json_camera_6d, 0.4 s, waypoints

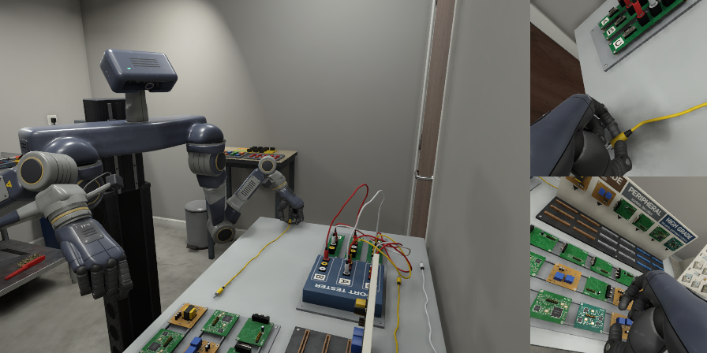R -264 205 590, 0 97 26, 82 14 -55, 10, tips 17 29 107, 18 64 108, 7 43 74, -10 41 66, -21 39 60. L 93 178 1287, -10 95 28, -96 -17 24, 0, tips 20 -37 105, 19 -56 107, 7 -45 63, -10 -43 56, -22 -42 51. Base. Camera 508, 0 -97 -26
{"right": {"position": [-0.264, 0.205, 0.590], "rotation": [0.568, -0.217, 0.794, 0.823, 0.145, -0.549], "gripper": 0.010, "thumb": [0.017, 0.029, 0.107], "index": [0.018, 0.064, 0.108], "middle": [0.007, 0.043, 0.074], "ring": [-0.010, 0.041, 0.066], "little": [-0.021, 0.039, 0.060]}, "left": {"position": [0.093, 0.178, 1.287], "rotation": [-0.276, 0.244, -0.930, -0.956, -0.170, 0.239], "gripper": 0.000, "thumb": [0.020, -0.037, 0.105], "index": [0.019, -0.056, 0.107], "middle": [0.007, -0.045, 0.063], "ring": [-0.010, -0.043, 0.056], "little": [-0.022, -0.042, 0.051]}, "base": [0.000, 0.000, 0.000]}

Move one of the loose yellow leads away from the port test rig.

{"right": {"position": [-0.264, 0.205, 0.590], "rotation": [0.565, -0.216, 0.796, 0.825, 0.146, -0.546], "gripper": 0.010, "thumb": [0.018, 0.029, 0.107], "index": [0.018, 0.065, 0.108], "middle": [0.007, 0.043, 0.073], "ring": [-0.010, 0.041, 0.066], "little": [-0.022, 0.039, 0.059]}, "left": {"position": [0.093, 0.177, 1.287], "rotation": [-0.276, 0.244, -0.930, -0.956, -0.171, 0.239], "gripper": 0.004, "thumb": [0.019, -0.032, 0.107], "index": [0.018, -0.059, 0.107], "middle": [0.007, -0.045, 0.063], "ring": [-0.010, -0.043, 0.056], "little": [-0.021, -0.042, 0.051]}, "base": [0.000, 0.000, 0.000]}
